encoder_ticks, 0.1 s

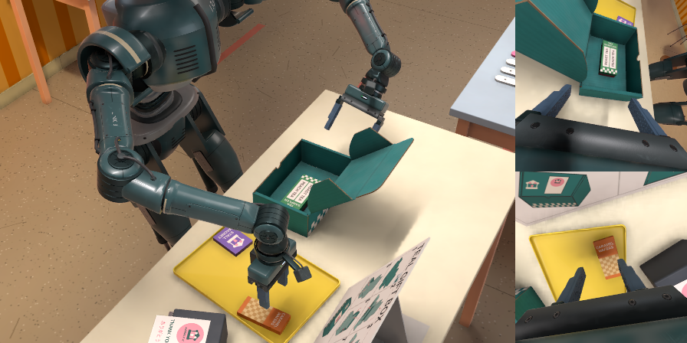R joints 82 49 -96 70 -91 77 -157, 547 -355 89, 0 1 -100, -2 -100 -1, 59. L joints 83 51 -102 90 130 -58 -73, 459 151 119, -15 -66 -73, -99 9 11, 104. Torso joints 381. Base. Camera 989 -1040 1179, -42 61 -68, 84 54 -3
2981,2601,961,2849,1014,2924,266,59,2990,2626,883,3067,3532,1385,1221,104,381,0,0,2048

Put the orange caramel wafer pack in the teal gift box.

2962,2585,960,2798,1012,2904,181,59,2990,2626,883,3068,3532,1385,1221,104,381,0,0,2048
